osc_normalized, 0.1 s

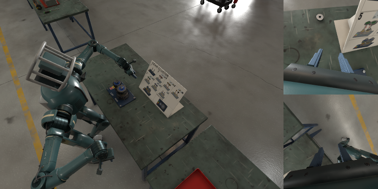R 335 -418 244, 0 0 -100, -98 -22 0, 47. L 499 387 109, 48 9 -87, 18 -98 0, 53. Base. Camera 537 -678 1213, 1 60 -80, 100 -3 -1

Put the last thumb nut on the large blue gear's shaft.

[0.000, 0.000, 0.000, 0.000, 0.000, 0.000, 0.14, 0.002, 0.006, 0.043, 0.000, 0.000, 0.000, 0.04, 0.000, 0.000, 0.000]
